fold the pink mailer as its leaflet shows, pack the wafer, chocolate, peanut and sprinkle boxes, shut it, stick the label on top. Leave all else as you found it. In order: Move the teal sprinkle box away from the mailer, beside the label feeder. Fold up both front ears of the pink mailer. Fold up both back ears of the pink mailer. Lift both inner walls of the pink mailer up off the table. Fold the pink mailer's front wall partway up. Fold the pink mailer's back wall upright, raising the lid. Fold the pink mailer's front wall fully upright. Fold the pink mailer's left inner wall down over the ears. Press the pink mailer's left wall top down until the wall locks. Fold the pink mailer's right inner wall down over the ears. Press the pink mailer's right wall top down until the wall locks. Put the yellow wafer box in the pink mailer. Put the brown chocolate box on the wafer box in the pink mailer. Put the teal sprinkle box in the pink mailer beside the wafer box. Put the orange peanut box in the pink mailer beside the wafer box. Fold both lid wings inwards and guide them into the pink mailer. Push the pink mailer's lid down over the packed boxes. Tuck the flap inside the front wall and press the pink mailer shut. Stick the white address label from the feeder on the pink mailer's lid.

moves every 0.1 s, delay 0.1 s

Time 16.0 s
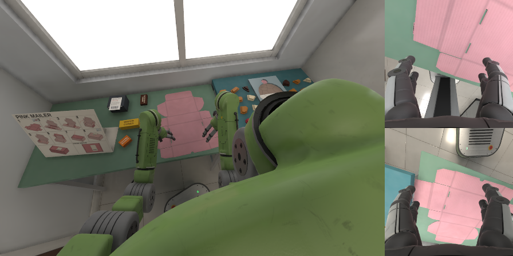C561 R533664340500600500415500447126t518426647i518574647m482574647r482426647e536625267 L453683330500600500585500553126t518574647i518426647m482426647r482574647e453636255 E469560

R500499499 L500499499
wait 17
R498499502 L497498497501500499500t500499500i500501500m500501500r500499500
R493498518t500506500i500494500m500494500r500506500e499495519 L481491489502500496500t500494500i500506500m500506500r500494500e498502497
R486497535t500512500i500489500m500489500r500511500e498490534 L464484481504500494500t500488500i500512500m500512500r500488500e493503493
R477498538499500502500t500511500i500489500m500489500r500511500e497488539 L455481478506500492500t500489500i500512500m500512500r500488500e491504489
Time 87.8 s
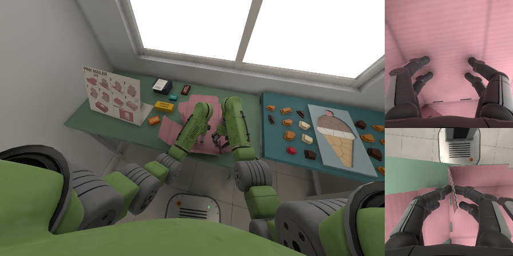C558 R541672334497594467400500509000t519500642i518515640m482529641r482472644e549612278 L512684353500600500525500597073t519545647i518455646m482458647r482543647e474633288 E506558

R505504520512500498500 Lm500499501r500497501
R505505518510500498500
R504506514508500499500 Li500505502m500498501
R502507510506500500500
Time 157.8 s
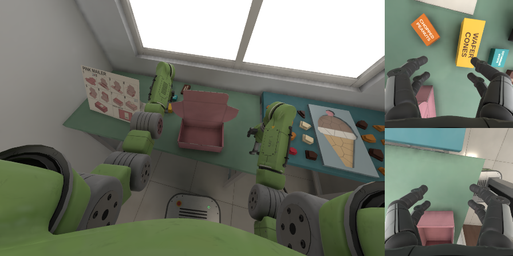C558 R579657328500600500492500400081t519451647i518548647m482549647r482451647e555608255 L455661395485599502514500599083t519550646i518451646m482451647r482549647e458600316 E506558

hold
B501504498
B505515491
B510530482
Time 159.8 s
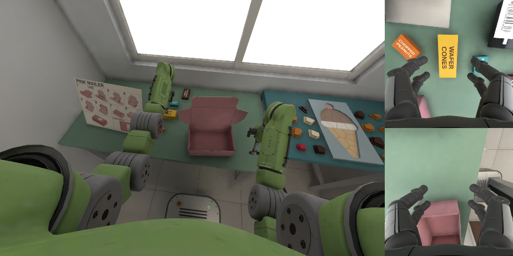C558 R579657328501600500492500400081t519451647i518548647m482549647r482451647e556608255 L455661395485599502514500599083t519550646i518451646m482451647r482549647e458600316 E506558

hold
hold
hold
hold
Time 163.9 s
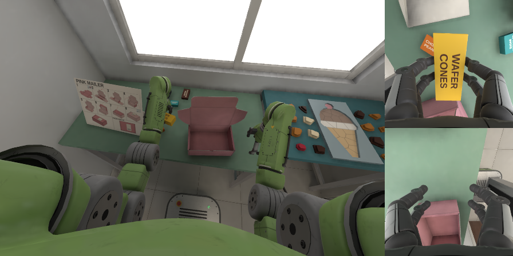C558 R578657328500600500492500400081t519451647i518548647m482549647r482451647e556608256 L455659368488599507544499590048t519533646i518468646m482468647r482533647e456613291 E506558

L504494450498518499500
L508494453499518500500
L515494456499519500500
L525494463499519500500
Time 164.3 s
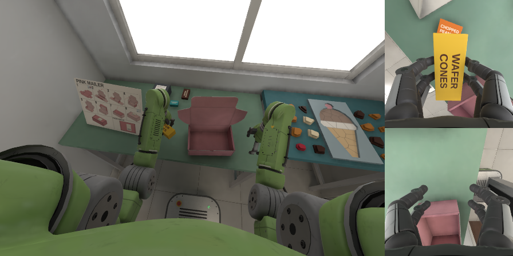C558 R578657328500600500492500400081t519451647i518548647m482549647r482451647e556608256 L459657348491599509566499575048t519533646i518468646m482468647r482533647e455615271 E506558

L535494471499518500500
L542495479499518500500
L546497487499518499500
L549499494500517499500
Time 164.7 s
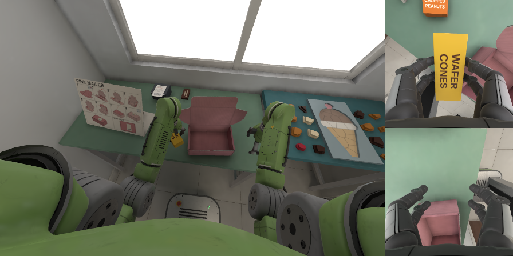C558 R578657329501600500492500400081t519451647i518548647m482549647r482451647e556609257 L475655338493599511584500554048t519533646i518469646m482468647r482533647e456614261 E506558

L550501499501517500500
L551502502501517500500
L551502502501516499500
L551502503501516499500
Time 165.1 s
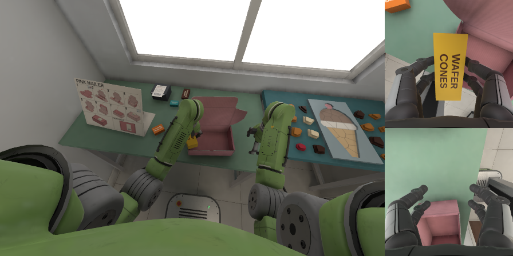C558 R578657328501600500492500400081t519451647i518548647m482549647r482451647e556609256 L497655338496599513595500531048t519533646i518469646m482468647r482533647e461614265 E506558

L551502503501517500500
L551502503501517500500
L547501502501515499500
L529500501501510499500
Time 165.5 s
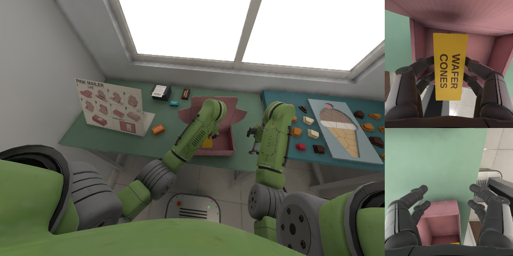C558 R578657328501600500492500400081t519451647i518548647m482549647r482451647e555609256 L519657340498599515600501507048t519533646i518469646m482468647r482533647e471613273 E506558

L510500500
hold
L498499499
hold
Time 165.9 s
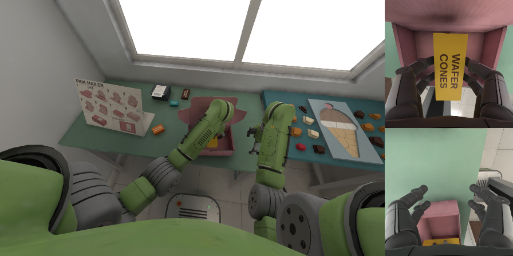C558 R578657328500600500492500400081t519451647i518548647m482549647r482451647e555609256 L524657341499599515600501501048t519533646i518469646m482468647r482533647e475613275 E506558

L499499500500500499500
hold
hold
hold
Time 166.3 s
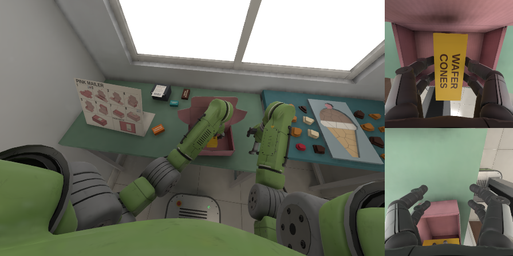C558 R578657328500600500492500400081t519451647i518548647m482549647r482451647e555609256 L524657341500599515600500501048t519533646i518469646m482468647r482533647e474613275 E506558

hold
L499512501501500500500
L499525503
L499532503
L499533502
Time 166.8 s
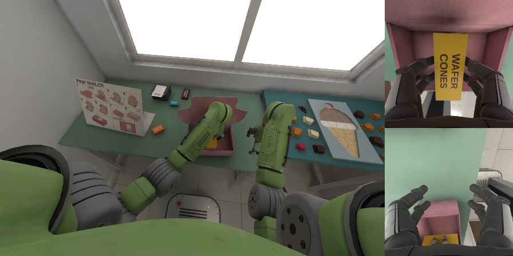C558 R578657328500600500492500400081t519451647i518548647m482549647r482451647e555609256 L524662342500599516600500501048t519533646i518469646m482468647r482533647e474615275 E506558

L499531500
L499527499
L499521498
L499515499
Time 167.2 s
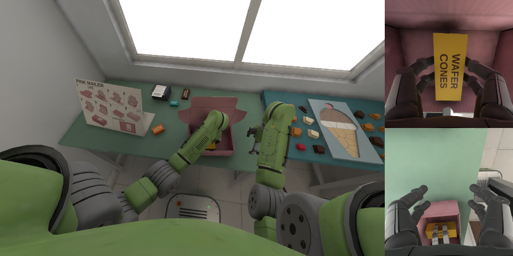C558 R578657328500600500492500400081t519451647i518548647m482549647r482451647e555609256 L524676342500599516600500501048t519533646i518469646m482468647r482533647e474620274 E506558

L499507499
hold
L499499499
hold
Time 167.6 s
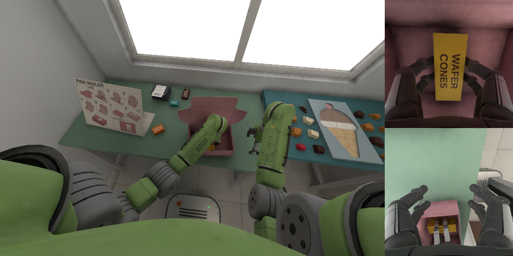C558 R578657328500600500492500400081t519451647i518548647m482549647r482451647e555609256 L524680342500599516600500501048t519533646i518469646m482468647r482533647e473622274 E506558

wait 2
R521499498e506505507 Lt500496499i500506499m500506499r500493499e500499500
R542499498e513509513 Lt500499500i500501500m500501500r500499500e500498500
R548500498e517505515 Lt500501500i500499500m500499500r500501500e500498500
R543500498 L500498500t500502500i500499500m500499500r500502500
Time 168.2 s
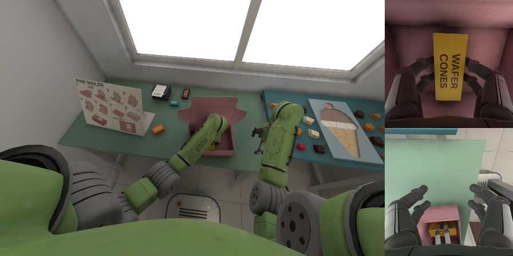C558 R588656328500600500492500400081t519451647i518548647m482549647r482451647e558610259 L524680342500599516600500501050t519533646i518468646m482467647r482533647e474621274 E506558

R525499498 L500492499t500502500i500498500m500498500r500502500
R507499498 L499484498t500503500i500498500m500498500r500502500
L498471496t500508500i500491500m500491500r500508500
L497461496t500512500i500487500m500487500r500512500
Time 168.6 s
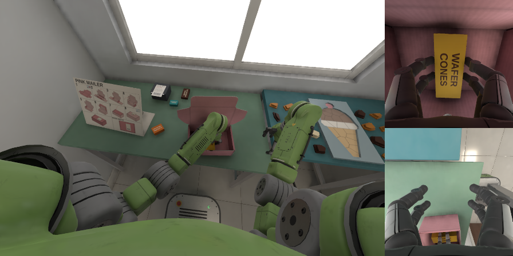C558 R599656328500600500492500400081t519451647i518548647m482549647r482451647e562609262 L524676342500599516600500501055t519536646i518465646m482465647r482536647e473619274 E506558

L494460494i500488500
L489465492
L477475488
L464485486
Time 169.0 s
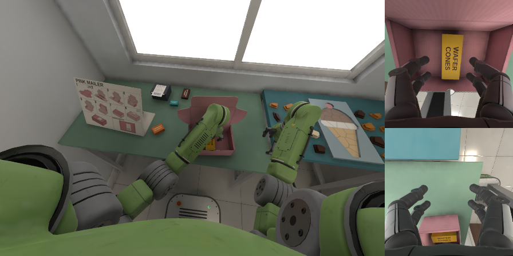C558 R599656328500600500492500400081t519451647i518548647m482549647r482451647e562609262 L522660340500599516600499501079t519548646i518453646m482453647r482547647e472614272 E506558

L455493489500501501500
R498498499 L451498495
L449503503500501501500
L449505509
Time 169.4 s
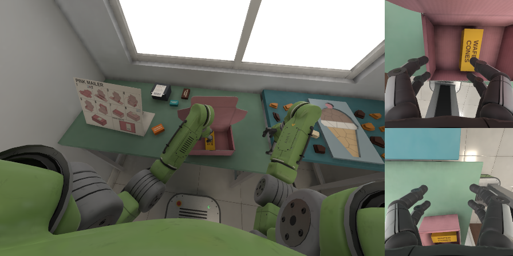C558 R599656328500600500492500400081t519451647i518548647m482549647r482451647e562609263 L505656335501599517600500500080t519548646i518452646m482453647r482547647e462614264 E506558

L450506511500501501500
L450506511500502501500
L449505511
L450505512500501500500
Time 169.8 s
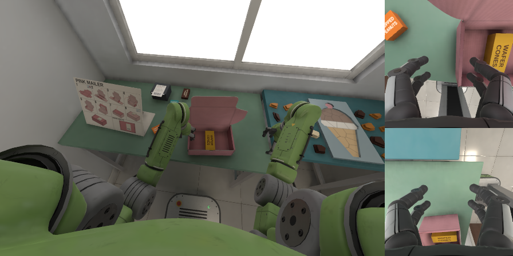C558 R599656328500600500492500400081t519451647i518548647m482549647r482451647e562609263 L483658339501599517600500497080t519548646i518452646m482453647r482547647e456615259 E506558

L454505516501501500500
L461505522501501501500
L470505532501501501500
L478505540501501501500
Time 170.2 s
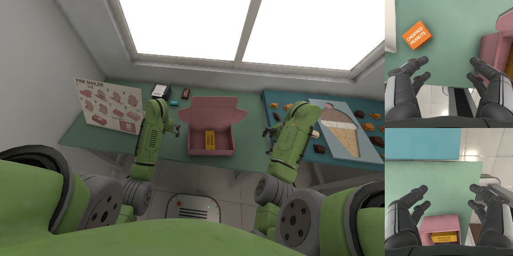C558 R599656329500600500492500400081t519451647i518548647m482549647r482451647e563609263 L463661347501599517600499496080t519548646i518452646m482453647r482547647e454615261 E506558

L483504545501501501500
L485504547501501500500
L486504548502502500500
L488503547
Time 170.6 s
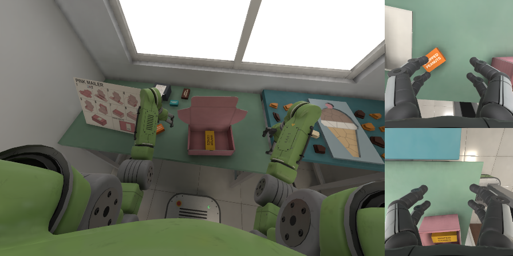C558 R599656328501600500492500400081t519451647i518548647m482549647r482451647e562609262 L454663365502599517600500494080t519548646i518452646m482453647r482547647e453614279 E506558

L495502544502501500500
L504501540502501500500
L515499535502501500500
L526497529502501500500
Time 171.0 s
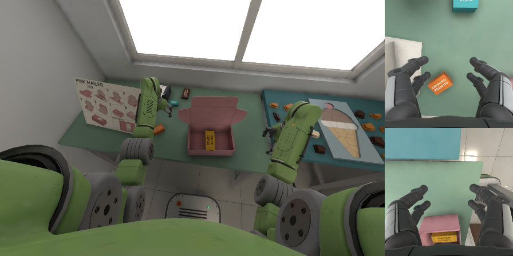C558 R599656328501600500492500400081t519451647i518548647m482549647r482451647e563609262 L451665385502598518600500492080t519548646i518452646m482453647r482547647e452609297 E506558

L538496523503501500500
L546495520503502500500
L549494518
L549493518502501500500
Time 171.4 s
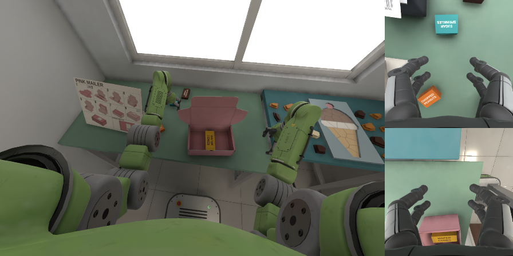C558 R599656328501600500492500400081t519451647i518548647m482549647r482451647e562609262 L465664397502598520599500490080t519548646i518452646m482453647r482547647e457605307 E506558

L548494518503501500500
L545495516
L528496509501501499500
L510497501501501499500
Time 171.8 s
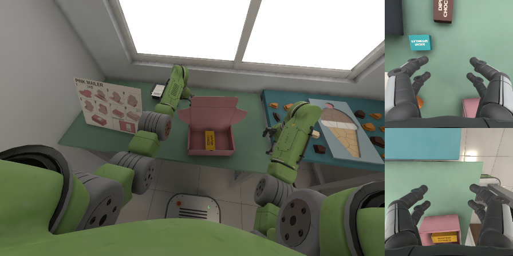C558 R599656328501600500492500400081t519451647i518548647m482549647r482451647e562609262 L485662406502598522599501488080t519548646i518452646m482453647r482547647e467598316 E506558

L500499498
hold
hold
hold
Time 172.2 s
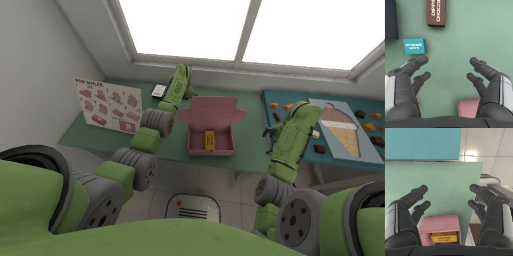C558 R599656328501600500492500400081t519451647i518548647m482549647r482451647e562609262 L488661406502597523599500487080t519548646i518452646m482453647r482547647e468597317 E506558

hold
L499500499
L499500499
hold
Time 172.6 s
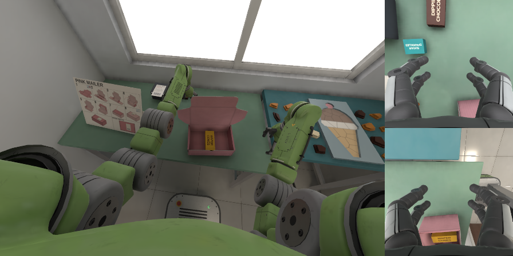C558 R599656328500600500492500400081t519451647i518548647m482549647r482451647e562609262 L487661406502597523599500487080t519548646i518452646m482453647r482547647e468597317 E506558

hold
B501501500
B506503499
B516506498
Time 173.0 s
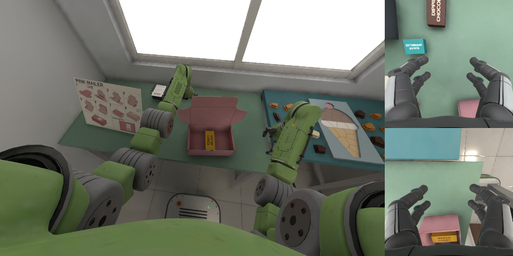C558 R599656328500600500492500400081t519451647i518548647m482549647r482451647e562609262 L487661407502597523599500487080t519548646i518452646m482453647r482547647e468597317 E506558

B527510497
R498501503500500500500 B536514496
R498501504 L498503504 B543517495
B546518494
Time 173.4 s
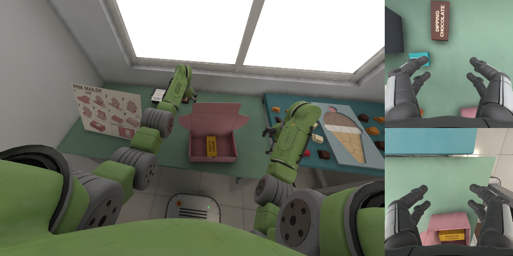C558 R599656329500600500492500400081t519451647i518548647m482549647r482451647e562609261 L487661407502597523599501487080t519548646i518452646m482453647r482547647e468597316 E506558

B546517494
B542516495
B535514496
B526510496
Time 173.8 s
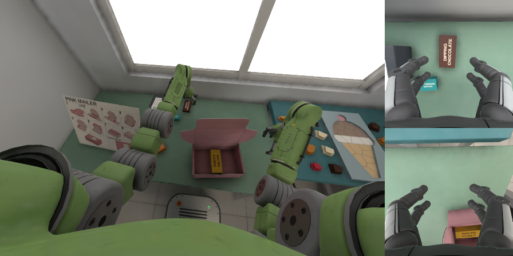C558 R599656327500600500492500400081t519451647i518548647m482549647r482451647e563609258 L488662406503597523599500487080t519548646i518452646m482453647r482547647e469597313 E506558

B516506498
hold
hold
hold
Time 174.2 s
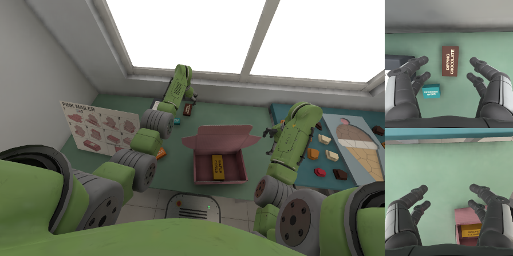C558 R599656327500600500492500400081t519451647i518548647m482549647r482451647e562609260 L488662405503597522599500487080t519548646i518452646m482453647r482547647e469597315 E506558

hold
hold
hold
hold
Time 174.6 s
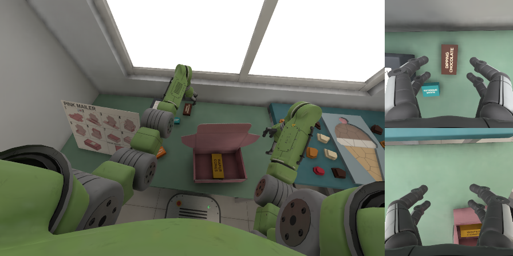C558 R599656328500600500492500400081t519451647i518548647m482549647r482451647e562609262 L487661407502597523599500487080t519548646i518452646m482453647r482547647e468597317 E506558

hold
hold
hold
hold
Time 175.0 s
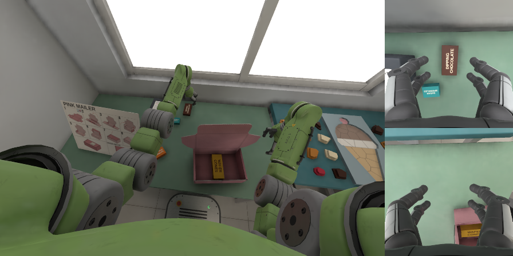C558 R599656328500600500492500400081t519451647i518548647m482549647r482451647e562609262 L487661406503597523599500487080t519548646i518452646m482453647r482547647e468597317 E506558

hold
hold
hold
hold
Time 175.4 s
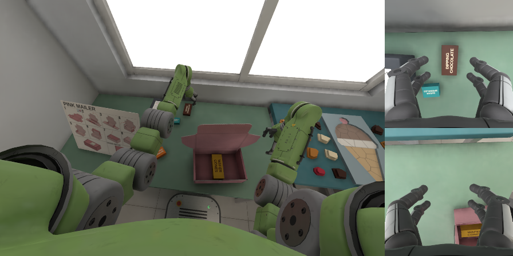C558 R599656328500600500492500400081t519451647i518548647m482549647r482451647e562609262 L487662406502597523599500487080t519548646i518452646m482453647r482547647e468597317 E506558

hold
hold
L500515499t500496500i500503500m500502500r500498500
L500532499t500494500i500505500m500505500r500495500
L500535500i500505500
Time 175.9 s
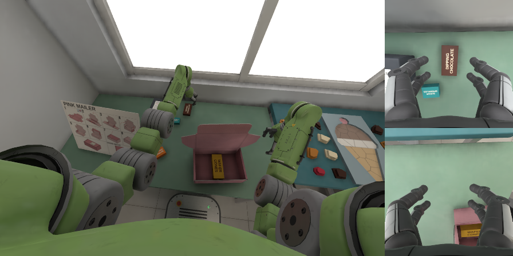C558 R599656328500600500492500400081t519451647i518548647m482549647r482451647e562609262 L488664407502597523599500488079t519548646i518452646m482453647r482547647e468598317 E506558

L500531500t500495500i500505500m500505500r500495500
L500526499t500495500i500505500m500505500r500495500
L500521498i500505500m500505500r500495500
L499512498t500495500i500505500m500505500r500495500
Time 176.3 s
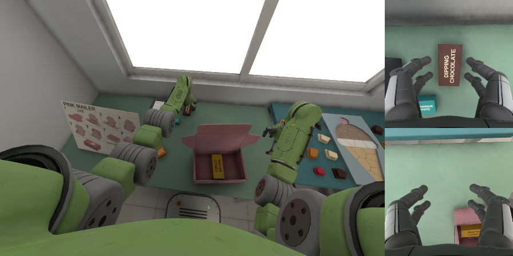C558 R599656328500600500492500400081t519451647i518548647m482549647r482451647e562609261 L488679407502597522599500487066t519540646i518458646m482458647r482542647e469600319 E506558

L499506498t500495500i500505500m500505500r500495500
Lt500495500i500505500m500505500r500495500
Lt500495500i500505500m500505500r500495500
Lt500495500i500505500m500505500r500495500
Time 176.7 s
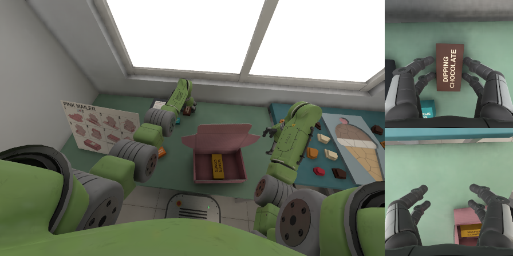C558 R599656328500600500492500400081t519451647i518548647m482549647r482451647e562609262 L488682407503597523599500487054t519535646i518464646m482464647r482537647e469600320 E506558

Lt500495500i500505500m500505500r500495500
Lt500501500i500500501m500505500r500495500
Lt500501500m500500499r500495500
Lt500496499i500505499m500505499r500495499
Lt500491499i500511498m500511498r500490498
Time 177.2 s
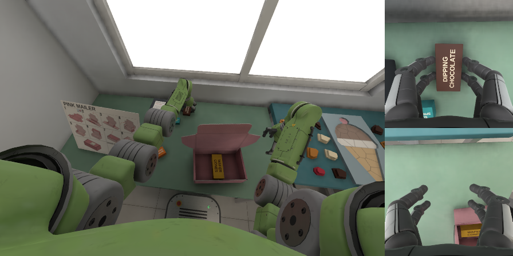C558 R599656328500600500492500400081t519451647i518548647m482549647r482451647e562609262 L488682407503597523599500487051t519533647i518466647m482467647r482533647e469600320 E506558

L499498498t500489497i500516496m500516496r500485496
L499488498t500490498m500515497r500486497
L499475499
L500469499i500514497
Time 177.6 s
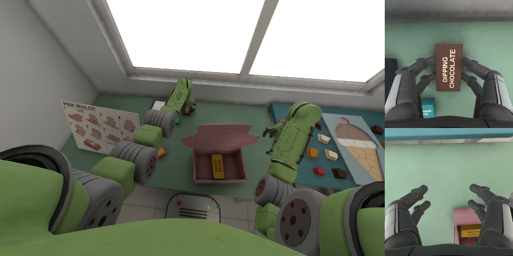C558 R599656328500600500492500400081t519451647i518548647m482549647r482451647e562609261 L488679406503597523599500488047t519531646i518468647m482468646r482531646e469601319 E506558

L499469498
L499469499
L499472500
L499483499499500500500
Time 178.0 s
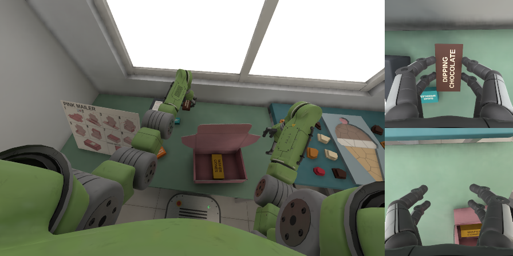C558 R599656328500600500492500400081t519451647i518548647m482549647r482451647e562609262 L488666407503597523599500487047t519531647i518468647m482468646r482531646e468599317 E506558

hold
hold
hold
hold
hold
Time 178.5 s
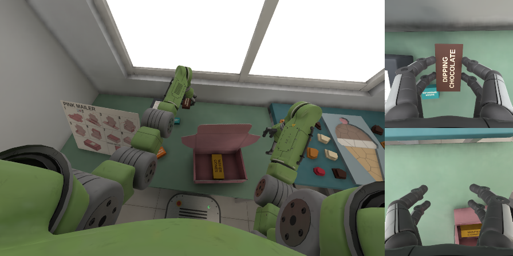C558 R599656328500600500492500400081t519451647i518548647m482549647r482451647e562609262 L488664407503597522599500487047t519531647i518468647m482468646r482531646e468597317 E506558

L500498498
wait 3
B497499500
B487495502
B472489504
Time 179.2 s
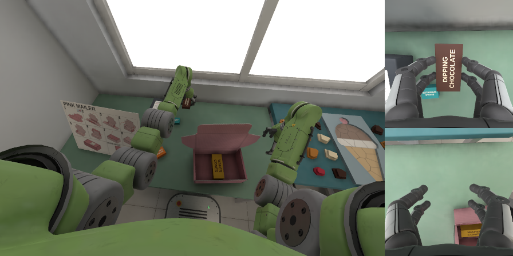C558 R599656328500600500492500400081t519451647i518548647m482549647r482451647e562609261 L488664406503597522599500487047t519531647i518468647m482468646r482531646e469597317 E506558

B459484505
B451480506
B447479506
B448480506
